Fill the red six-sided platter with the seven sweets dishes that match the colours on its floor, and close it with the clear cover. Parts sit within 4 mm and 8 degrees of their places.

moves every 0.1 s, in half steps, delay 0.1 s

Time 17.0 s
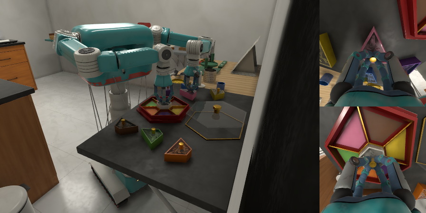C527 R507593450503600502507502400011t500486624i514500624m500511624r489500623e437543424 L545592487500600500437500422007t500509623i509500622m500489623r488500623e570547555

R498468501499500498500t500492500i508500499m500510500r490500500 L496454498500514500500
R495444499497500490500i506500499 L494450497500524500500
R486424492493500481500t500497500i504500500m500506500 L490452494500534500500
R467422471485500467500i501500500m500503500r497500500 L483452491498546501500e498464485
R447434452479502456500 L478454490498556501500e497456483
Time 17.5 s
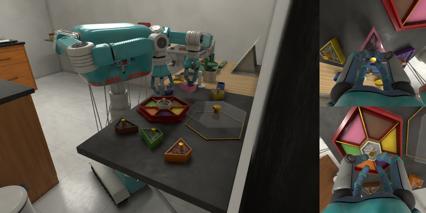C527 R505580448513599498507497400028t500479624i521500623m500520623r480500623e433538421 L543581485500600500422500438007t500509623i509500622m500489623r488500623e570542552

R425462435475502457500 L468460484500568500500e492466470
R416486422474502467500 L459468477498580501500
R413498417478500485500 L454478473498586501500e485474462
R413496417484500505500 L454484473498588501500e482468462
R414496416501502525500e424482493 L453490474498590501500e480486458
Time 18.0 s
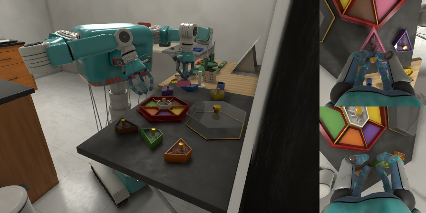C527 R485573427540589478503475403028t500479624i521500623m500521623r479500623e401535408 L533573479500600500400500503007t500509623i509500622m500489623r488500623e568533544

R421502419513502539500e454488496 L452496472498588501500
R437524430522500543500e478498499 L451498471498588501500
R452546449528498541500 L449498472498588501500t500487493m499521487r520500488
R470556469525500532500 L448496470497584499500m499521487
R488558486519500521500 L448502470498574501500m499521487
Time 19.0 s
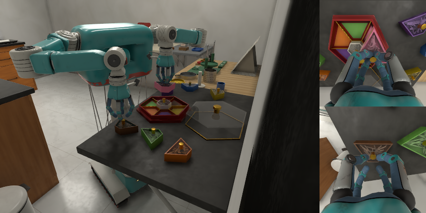C527 R466590408500600500509500400028t500479624i521500623m500521623r479500623e393538408 L509575465500600500470500595007t500509623i509500622m500489623r488500623e554533522

L498504501i484499490m498521487r520499488
L498500501i484499490m498521487r520499488
L498500501i484499490m498521487r520499488
Li484499490m498521487r520499488
Lt499487492i484499490m498521487r520499488
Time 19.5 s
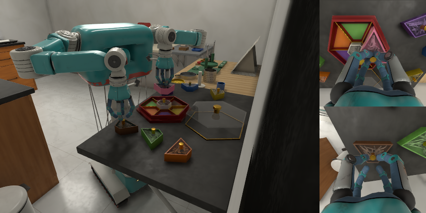C527 R466591408500600500509500400028t500479624i521500623m500521623r479500623e393539408 L508577464500600500470500595007t500509623i509500622m500489623r488500623e553534521

Lt499487492i484499490m498521487r520499488
Lt499487492i484499490m498521487r520499488
R498498501 L498498501499500498500t499487493i484499490m498521487r520499488
R498502501 L495506503497496495500t499487493i484499490m498521487r520499488
R497506502 L489514504495494491500t499487493i484499491m498521487r520499488
R497512502 L489524504497496490500t499487492i484499490m498521486r520499487
R498516501 L495530503499498494500t499487492i484499490m497521486r520499487
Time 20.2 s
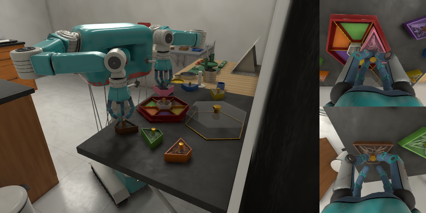C527 R466592408500600500509500400028t500479624i521500623m500521623r479500623e393539408 L507580465504600498467503594007t500509623i509500622m500489623r488500623e553535521

R499518503 L498532504t499487492i484499490m497521487r520499488
R499518503t500505500i495500500m500495500r504500500 L499530503t499487492i484499490m497521487r520499488
R499514503t500506500r505500500 L498526501t499487492i484499490m497521487r520499488
R498508501t500506500i495500500m500494500r505500500 L498522501t499487493i484499490m497521487r520499488
Rt500506500i494500500m500494500r505500500 L498518501t499487493i484499490m497521487r520499488
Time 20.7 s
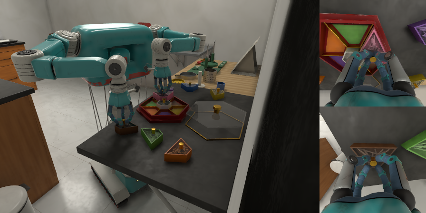C527 R466597408500600500509500400020t500484624i517500623m500517624r482500623e393542408 L507588465506600498467504594007t500509623i509500622m500489623r488500623e552539520

Rt500506500i494500500m500494500r505500500 L498514501t499487493i484499490m497521487r520499488
Rt500506500i494500500m500494500r506500500 L498506501t499487492i484499490m497521487r520499488
Rt500501499i500500499m500494499r506500499 L499500503t499487492i484499490m497521487r520499488
Rm500498499r506500500 Lt499487492i484499490m497521487r520499488
Rm500499499r506500500 Lt499487492i485499490m497521487r520499488
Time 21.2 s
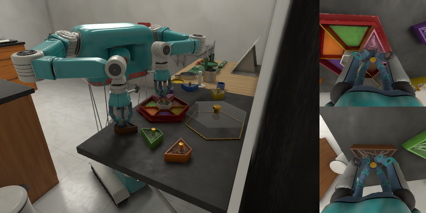C527 R466597408500600500509500400010t500488624i514500624m500511624r489500623e393542408 L507591465506600498467504594007t500509623i509500622m500489623r488500623e552541520

Rt500507498i492500497m500493497r504500498 Lt499490495i488499493m498516491r515499492
R501492502t500511495i484500493m500486493r510500493 Lt500497499i496500498m499506498r505500498
R500488500t500512494i482500491m500484491r512500491 L498496501t500501500i501500500m500499500r499500500
R498486501 Lt500502500i502500500m500498500r498500500
R498484501t500511494i483500491m501484491 L500492500t500503499i503500499m500497499r497500499
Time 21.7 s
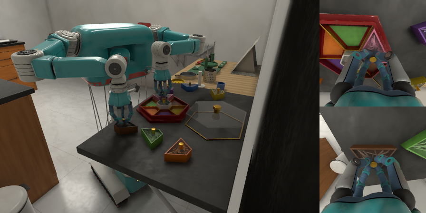C527 R466596408500600500509500400007t500490623i514500623m500510623r492500622e393541408 L507591465506600498467504594010t500511624i510500623m500487624r486500624e552541521

R499480503i482500491m501484491 L501482502t500504499i504500499m500496499r497500499
R502476503t500512493i481500489m501483490r513500492 L501470502497498499500t500509499i509500500m500492499r491500499
R503468505t500513493i479500488m501481489r515500491 L505448504490498499500t500507500i508500501r493500500
R503460505500502500500t500514492i478500487m501480488r516500490 L517432509483496498500r496500500
R504456507m501480488 L542434520467492496500m500498501r500500501
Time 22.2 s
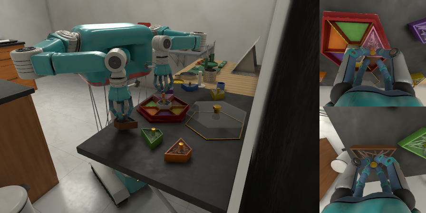C527 R466590408500600500508500400006t500490623i513500624m500510623r492500622e393539408 L508583465507600493466509593026t500520623i519500622m500480623r479500623e553538521

R506456510m501480488 L564448527451488491500
R515458519500502500500m501480488 L583472535445484488500
R528460528500504500500m502480488 L594490538448482486500
R532460532500506500500m502480488 L599500540455480487500
R537462536500506500500m502480488 L604500539464478486500
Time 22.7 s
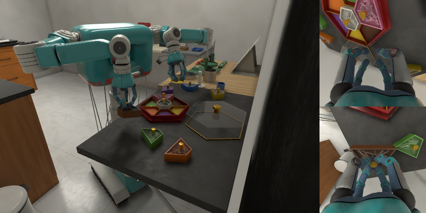C527 R471580413500600500506500400006t500490623i513500624m500510623r493500622e398534408 L529574472520586453457551575028t500520623i520500623m500479624r479500623e568534546

R557472555500510500500t501514492m502480488 L608498539482476489500
R581486576500514500500t501514492m502480487 L613498539501474497500
R591494586500514500500t501514492m502480487 L612498537517474509500
R592496588500514500500t501514492m502480487 L608496535530476520500
R592496588500516500500t501514492m503480488 L605494530539478528500
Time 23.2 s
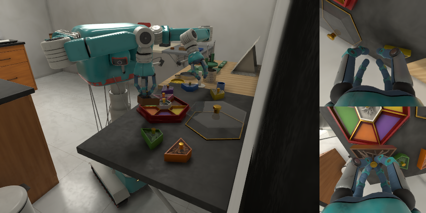C527 R490575431500600500495500400006t500490623i513500624m500510623r493500622e417532413 L560574482532584456442554562028t500520623i520500623m500479624r479500623e574533571

R592498588500516500500t501514492m503480488 L599496528542482533500
R590498584500512500500t501514492m503480488 L587510526541486534500
R582500578500510500500t501514492m503480488 L572526521537488532500
R568506565499508498500t501514492m503480488 L547542514529490527500
R551510549t501514492m503480487 L526548508518492520500
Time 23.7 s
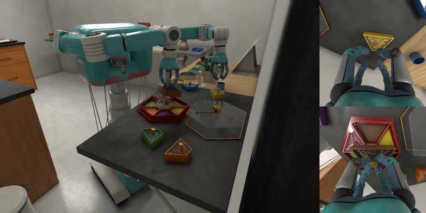C527 R514576453499600500482500402006t500490623i513500624m500510623r493500622e443530430 L583579490507600494423509564028t500520623i520500623m500479624r479500623e573531567

R530512531t501514492m503480487r515500490 L509538504509496508500
R514512517t501514492m503480487 L502524503504498502500
R504508507t501514492m504480488 L500512500
R501504502t501514492m504480488 L500504500
R498502501t501514492m504480488 L498500501
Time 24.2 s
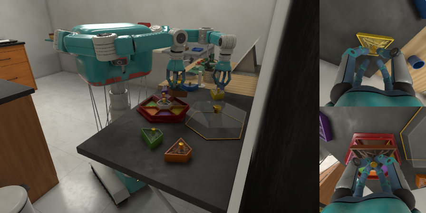C527 R520580458500600500482500402006t500490623i513500624m500510623r493500622e451531438 L585587491499600500421499562028t500520623i520500623m500479624r479500623e573535563

R498500501502502499500t501514492m504480488r515500491 L498500501
Rt501514492m504480488
R498496501500500500500t501514492m504480487
Rt501514492i477500486m504480487
Rt501514492m504480487r514500491
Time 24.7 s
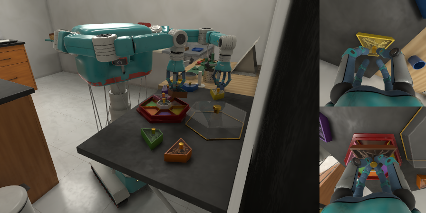C527 R520580458500600500481500402006t500490623i513500624m500510623r492500622e451532438 L585587491500600500421500562028t500520623i520500623m500479624r479500623e573536563

R498498501t501514492m504480487
R498506501499500494500t501514492m504480487 L498500504
R499514503497500490500t501514492m504480487 L496506505
R498522504498500492500t501514492m504480487 L495512503
R499524503499500494500t501514492m504480487 L495518503
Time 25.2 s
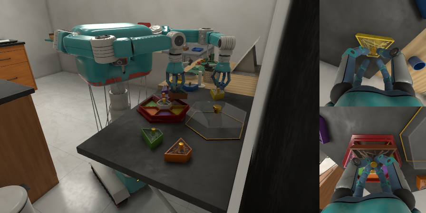C527 R520583459504600499481500402006t500490623i513500623m500510623r492500622e449533436 L584589491500600500421500562028t500520623i520500623m500479624r479500623e573536563

R498526501t501514492m504480487 L498520504
R498528501t501514492m504480487 L499518503t500496500i497500500m500505499r505500499
R498526501t501514492m505480487 L498514501i496500500m500506499r506500499
R498522501t501514492m505480488 L498510501t500495500i496500500m500506500r505500500
R498518501t501514492m505480488 Lt500495500i496500500m500505500r504500500
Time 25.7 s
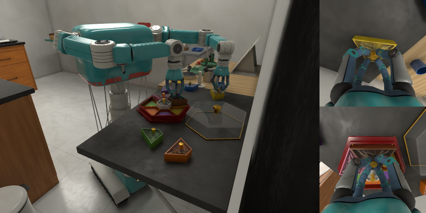C527 R520591459506600499481500402006t500490623i513500623m500510623r492500622e448537435 L584594491500600500421500562020t500517623i518500623m500483623r483500623e573538564

R499514503t501514492m505480488r513500492 Lt500496500i496500500m500505500r504500500
R499508503t501514492m505480488 Lt500495500i496500500m500505500r505500500
R498500501t501514492m505480488 Lt500497500i495500500m500505500r505500500
Rt501514492m505480487 Lt500501500i495500500m500500499r499500500
Rt501514492m505480487 Li497500500m500500499r499500499
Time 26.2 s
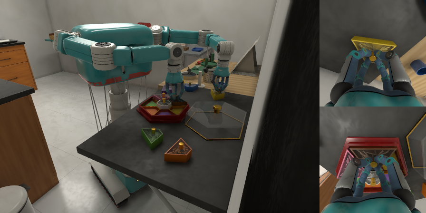C527 R520594459506600499481500402006t500490623i513500623m500510623r492500622e448539435 L584594491500600500421500562012t500513624i513500623m500487624r487500624e573539563

Rt501514492m505480487 Lt500493496i493500496m500510495r509500495
Rt502514492m505480488 Lt500487494i486500491m500517491r518500491
Rt501507497i488500494m503490495r507500497 L498490501i487500492m500516492r517500492
Rt500501500i499500500m500499500r501500500 L498478501t500490495
R498496501t500499500i501500500m500501500r499500500 L497456499499496498500m500515492
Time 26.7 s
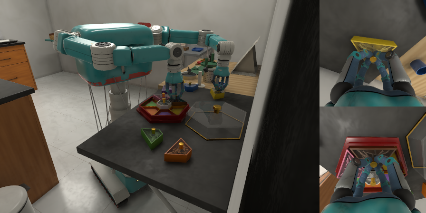C527 R520594459506600499481500402007t500489624i514500624m500510624r492500623e448539435 L584594491500600500421500562008t500511623i510500622m500489623r488500623e573539563

R498494501t500497499i502500499m500502499r497500499 L495432496500486500500i488500493r516500491
R500488500t500496499i503500499m500503499r496500499 L483418487500468500500t500489494i487500492m500517490r517500490
R500478500t500492499i507500499m500509499r491500500 L462420471500444500500t500488493i485500491m500518489r519500489
R496458498501500495500t500493500i509500500m500509500r490500501 L445436458502428499500t500487493i484500490m500520488r520500488
R491434489505500485500i505500500 L439460450503420501500
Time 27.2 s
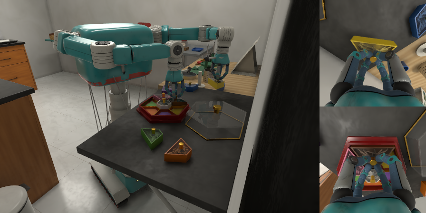C527 R520591459507600499481500402020t500483623i519500623m500516623r486500622e448538435 L578576487500600500406500534007t500511623i510500622m500490623r488500623e572532560

R485430467508500470500i501500500 L435480447502414499500
R475444441510500453500i498500500m500501500 L436492449502412499500
R464466417510498441500e372540410 L438496448500412500500
R458486404504498440500 L439498450500412500500
R456496396498500448500 L440496452500412500500
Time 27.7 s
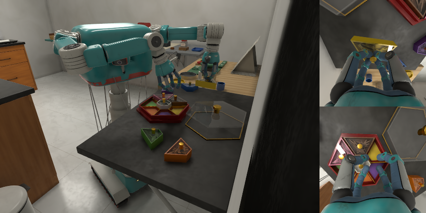C527 R515577444544590507486515402028t500479623i521500623m500521623r480500623e428538418 L561572472500600500410500457007t500510623i510500622m500490623r488500623e568530546

R454498393491500464500 L441496453500412500500
R456498387486500487500 L440496452500412500500
R458496388485502513500 L440498452502412499500i485500491
R463496392487502538500 L439498450502412499500
R466494402492500553500 L435498447500414500500
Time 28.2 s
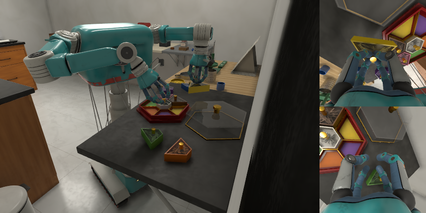C527 R504577413555583498487506401028t500479623i521500623m500521623r480500623e403543409 L545573459500600500470500405007t500510623i510500622m500490623r488500623e561529531

R472502415499498558500 L433496444500418500500
R477516428502498556500 L434498446500426500500
R481530447504498551500 L436502449500440500500
R488542468504498539500 L444506456500456500500
R494544482503500526500 L457510465500472500500
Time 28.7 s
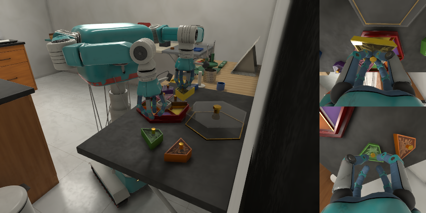C527 R497582393508600499488500401028t500479623i521500623m500521623r480500623e421533414 L528573444500600500535500406007t500510623i510500622m500490623r488500623e547529516

R496534493 L473512481
R497520499499500503500 L487510494t500487492i486500492m501520488r521500487
R498510501 L495506499
L498504501500500500500
R500500500
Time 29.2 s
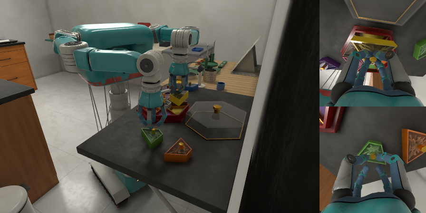C527 R496590392500600500488500401028t500479623i521500623m500521623r480500623e428536418 L523577440500600500543500410007t500510623i510500622m500490623r488500623e541530510

R498500501
L498498501
hold
hold
hold
R499500503 L499504505498498501500
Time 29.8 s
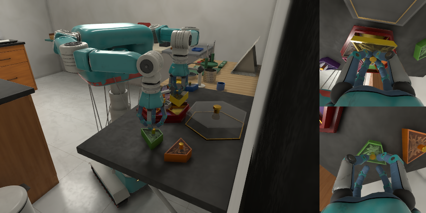C527 R496590392500600500488500401028t500479623i521500623m500521623r480500623e428536418 L523577440500600500543500410007t500510623i510500622m500490623r488500623e541530510

R499506503 L499514510498498504500
R499514503 L501524509498498504500
R499518503 L500530504i487499493m501520488r521499487
R498518501 L498530501i487499493m501520488r521499487
R498518501t500504500i495500500m500496500r504500500 L497528502i487499493m501520488r521499487
